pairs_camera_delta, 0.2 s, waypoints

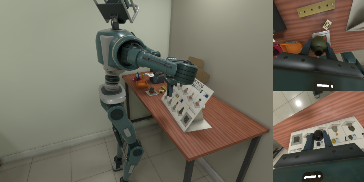R 215 15 1074, 4 89 46, -17 -44 88, 30. L 161 -94 1400, 4 89 46, -8 46 -88, 45. Base. Camera 674, -3 -89 -46

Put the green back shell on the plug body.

R: position x=+0 y=+0 z=+0 grip=-9 | L: position x=-26 y=+7 z=-9 rotation rx=+0.0 ry=-1.3 rz=-0.7 grip=-8 | base forward=+0 left=+0 turn_left=+0.0
